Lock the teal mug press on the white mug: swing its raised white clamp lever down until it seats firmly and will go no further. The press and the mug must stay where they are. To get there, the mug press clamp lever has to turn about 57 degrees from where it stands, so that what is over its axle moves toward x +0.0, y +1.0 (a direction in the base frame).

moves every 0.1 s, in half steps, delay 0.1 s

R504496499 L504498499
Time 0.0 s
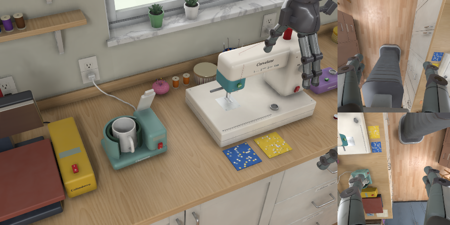C542 R565613416500600500541500409126t500425646i512574647m488574647e629547486 L578628341500600500459500591126t500575645i512426647m488426647e632585265

R495500507500502502500t500506500i500494500m500494500
R479506519499506504500t500512500i500489500m500489500
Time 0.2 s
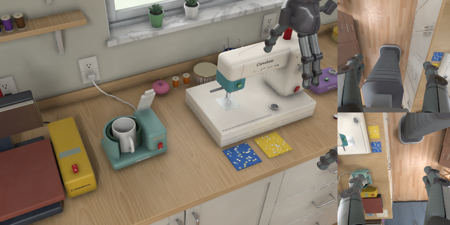C542 R565613416500600500541500409126t500425646i512573647m488573647e629547486 L578628341500600500459500591126t500575645i512426647m488426647e632585265

R458512534499508508500t500511500i500489500m500489500
R442518545500512510500t500509499i500490499m500490499
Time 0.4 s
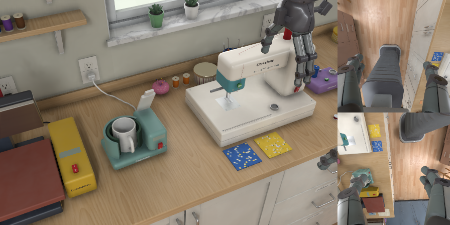C542 R562614419499600500539500408114t500434646i512565647m488565647e629548486 L578628341500600500459500591126t500575645i512426647m488426647e632585265

R428524555500514512500t500507500i500489500m500489500
R421526560500516514500t500506500i500489500m500489500
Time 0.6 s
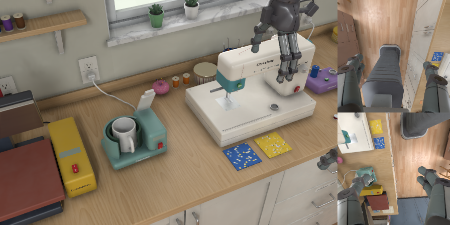C542 R555616424495600500534502406102t500439646i512559647m488559647e628549487 L578628341500600500459500591126t500575645i512426647m488426647e631585265

R419528562497518516500t500506500i500488500m500488500
R419530562499518516500t500506500i500489500m500489500
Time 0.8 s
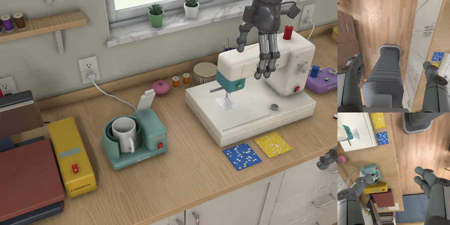C542 R544620433489599500527503404089t500444646i512550647m488550647e626552489 L578628341500600500459500591126t500575645i512426647m488426647e632585265

R419532564499518516500t500507500i500489500m500489500
R419532564499518516500t500508500i500488500m500488500
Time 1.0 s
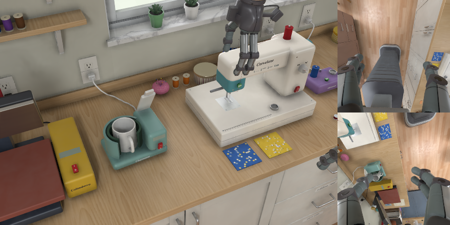C542 R535624440484599500521504402078t500448646i512543647m488543647e624553489 L578628341500600500459500591126t500575645i512426647m488426647e632585265

R419532562499516516500t500509500i500488500m500488500
R419534562499518516500t500509500i500488500m500488500
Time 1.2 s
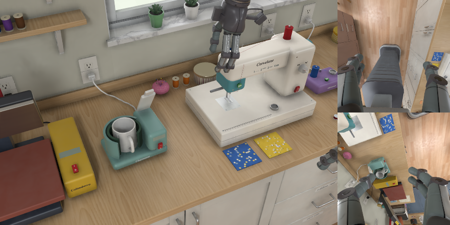C542 R529627445480598501516504401069t500452646i512538647m488538647e623555490 L578628341500600500459500591126t500575645i512426647m488426647e632585265

R421536560499518516500t500509500i500488500m500488500
R419540562499518516500t500509500i500488500m500488500
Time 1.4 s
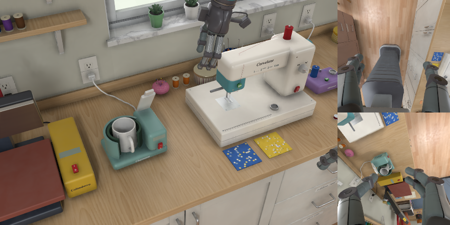C542 R520631451475597502509504401056t500457646i512531647m488531647e620557490 L578628341500600500459500591126t500575645i512426647m488426647e632585265

R421540562497516516500t500512500i500487500m500487500
R421540560497516516500t500512500i500489500m500489500
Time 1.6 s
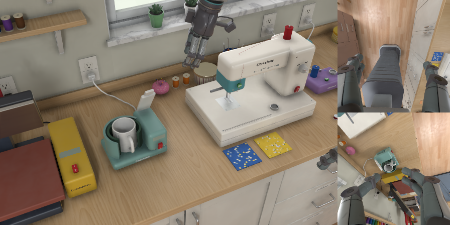C542 R509636460469595503502504400040t500465646i512522647m488522647e614561491 L578628341500600500459500591126t500575645i512426647m488426647e632585265

R421542560499518516500t500513500i500494500m500494500
R424544559499518516500t500513500i500496500m500496500
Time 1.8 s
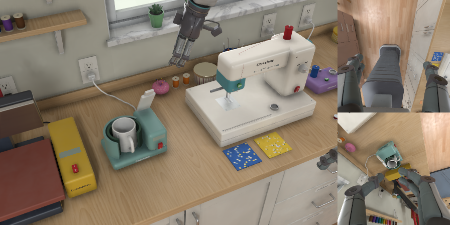C542 R500641467464593505495503400026t500473646i512516647m488516647e610565490 L578628341500600500459500591126t500575645i512426647m488426647e632585265

R424548557499518516500t500504499i500498499m500498499
R426550555499516516500t500508497i500492497m500492497
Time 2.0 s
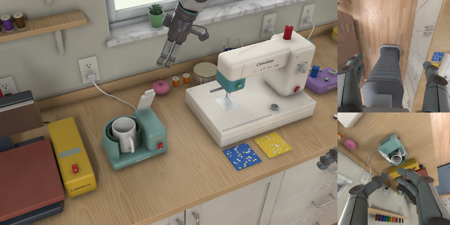C542 R492647473460591507489503401019t500479646i512515647m488515647e605569490 L578628341500600500459500591126t500575645i512426647m488426647e632585265

R433548550500516514500t500504500i500500499m500500499
R440546545498514514500t500505499i500497499m500497499
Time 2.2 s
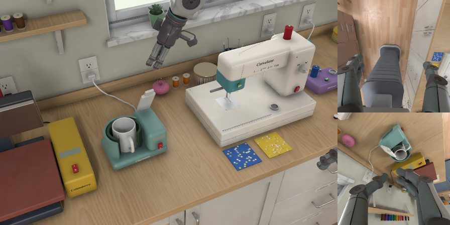C542 R484653479456590509483502402012t500482644i512511645m488511645e600573488 L578628341500600500459500591126t500575645i512426647m488426647e632585265

R454534531498512512500t500513495i500491497m500491497
R470526524500508510500t500521489i500484493m500484493
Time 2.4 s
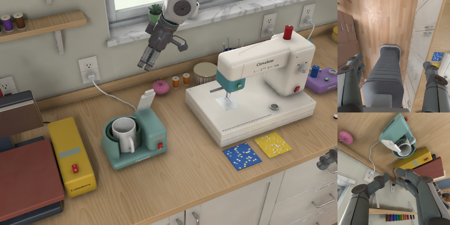C542 R479657483454588511478500402006t500487643i512510645m488510645e596577487 L578628341500600500459500591126t500575645i512426647m488426647e632585265

R484510510501504506500t500498502i500505502m500505502 L504496499
hold
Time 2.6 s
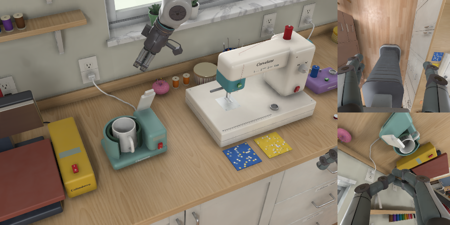C542 R477659485452587512477500403000t500495639i512503642m488503642e595577486 L578628341500600500459500591126t500575645i512426647m488426647e632585265

hold
hold
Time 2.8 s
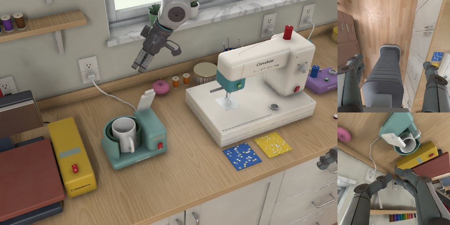C542 R476659485452587512476500403010t500486645i512513646m488513646e594578486 L578628341500600500459500591126t500575645i512426647m488426647e632585265

R504496499
hold
R504496499
R509494497
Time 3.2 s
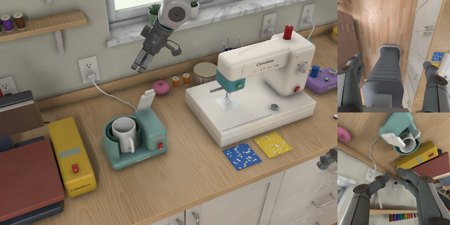C542 R476659485451587512477500403012t500485645i512514647m488514647e594578485 L578628341500600500459500591126t500575645i512426647m488426647e632585265

R509492497
hold
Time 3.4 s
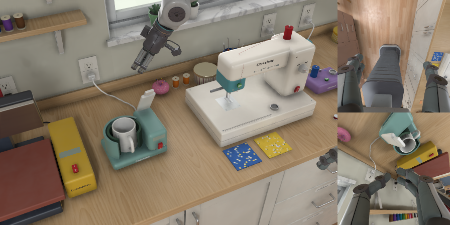C542 R476659485451587512476500403012t500485645i512514647m488514647e595578486 L578628341500600500459500591126t500575645i512426647m488426647e632585265

hold
hold
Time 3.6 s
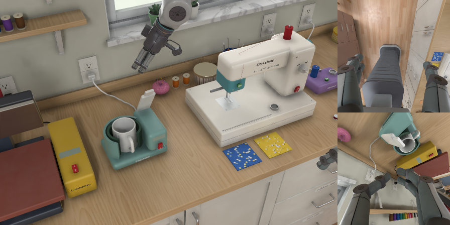C542 R477658485451587512476500403012t500485645i512514647m488514647e595578486 L578628341500600500459500591126t500575645i512426647m488426647e632585265

R506512499500498500500t500504500i500496500m500496500
R511528498t500505500i500495500m500495500
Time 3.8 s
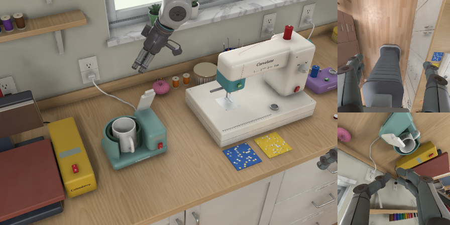C542 R477659485451587512477500403012t500485645i512514647m488514647e595578486 L578628341500600500459500591126t500575645i512426647m488426647e632585265

R513546496500498500500i500495500m500495500
R513552494t500505500i500495500m500495500
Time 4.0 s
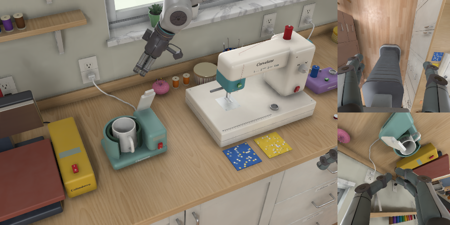C542 R477663485451587511477500403005t500489645i512511647m488511647e595579486 L578628341500600500459500591126t500575645i512426647m488426647e632585265

R516558490t500505500i500495500m500495500
R517550484t500505500i500495500m500495500
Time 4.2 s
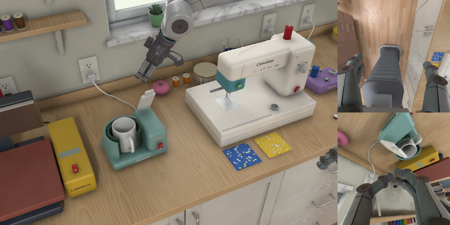C542 R478669484452587511478500402000t500491645i512508647m488508647e594580486 L578628341500600500459500591126t500575645i512426647m488426647e632585265

R518538479t500506497i500494498m500494498
R519528473t500516492i500487494m500487494
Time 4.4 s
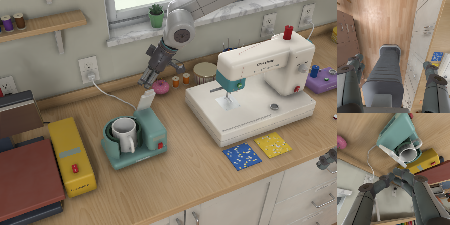C542 R480675482451587511478500402000t500494645i512505647m488505647e593582485 L578628341500600500459500591126t500575645i512426647m488426647e632585265

R522526467t500525484i500480489m500480489
R524532463t500519489i500485492m500485492e489502490
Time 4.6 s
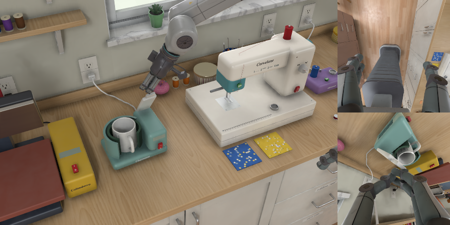C542 R481678480451587511478500403000t500497644i512502645m488503646e592581485 L578628341500600500459500591126t500575645i512426647m488426647e632585265

R524540463t500511494i500491496m500490496e486506488
R522546465t500504497i500496498m500496498e481506481
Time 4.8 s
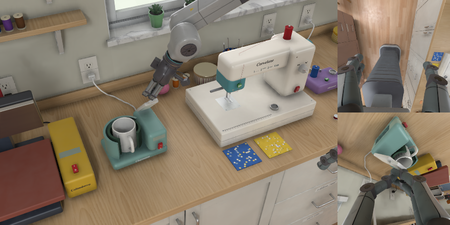C542 R483682476451587511478500403000t500498643i512502645m488502645e591581483 L578628341500600500459500591126t500575645i512426647m488426647e632585265

R519552469t500498501i500502501m500501501e476506474
R516554474m500501500
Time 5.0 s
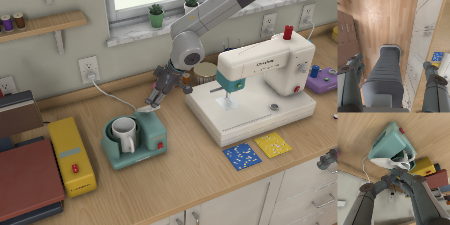C542 R485689472451587511478500403000t500496644i512502646m488503646e588581480 L578628341500600500459500591126t500575645i512426647m488426647e632585265

R513552480t500499500
R510548485
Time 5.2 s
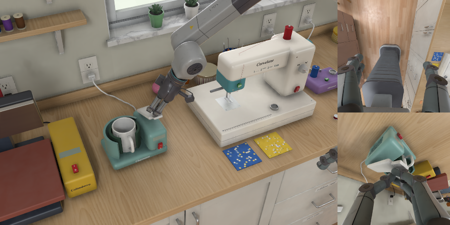C542 R486693470451587511478500403000t500495644i512503646m488504646e587581479 L578628341500600500459500591126t500575645i512426647m488426647e632585265

R508538491
R507528493
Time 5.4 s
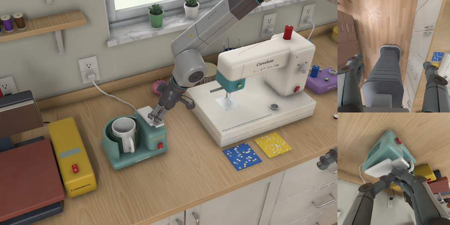C542 R487699468452587511478500403000t500495644i512503646m488504646e583584476 L578628341500600500459500591126t500575645i512426647m488426647e632585265

R507520495
R505516495
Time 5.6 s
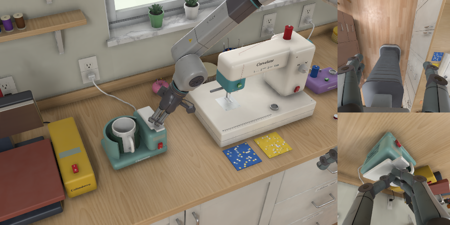C542 R487701468451587511478500403000t500495644i512503646m488504646e583584475 L578628341500600500459500591126t500575645i512426647m488426647e632585265

R505514497
R504512499
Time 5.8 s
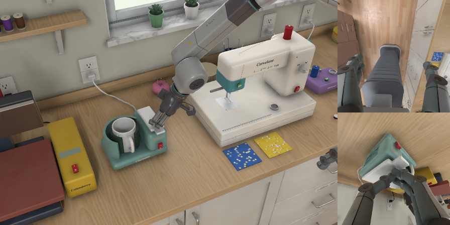C542 R487703468451587511478500403000t500495644i512502645m488504646e582585474 L578628341500600500459500591126t500575645i512426647m488426647e632585265

R504516501
R506520501
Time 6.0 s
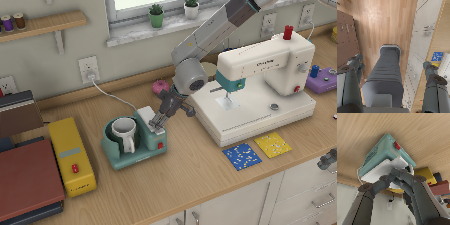C542 R487704467451586511478500402000t500494644i512501644m488503646e581586474 L579628341500600500459500591126t500575645i512426647m488426647e632585265

Rm500499500
Ri500504503
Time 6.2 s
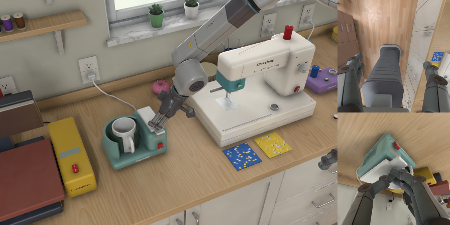C542 R487704467450586511478500402000t500494644i512500643m488503646e581587473 L579628341500600500459500591126t500575645i512426647m488426647e632585265

Ri500505503
Rt500501499
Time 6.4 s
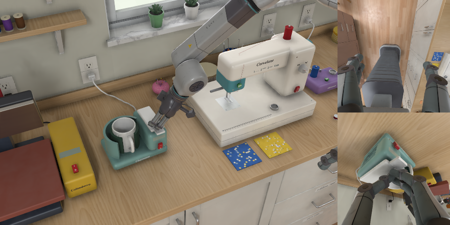C542 R487704467451586511478500402000t500494644i512499643m488503646e581587473 L578628341500600500459500591126t500575645i512426647m488426647e631585265

R509512506
R509492506
R511466506t500499500i500506504
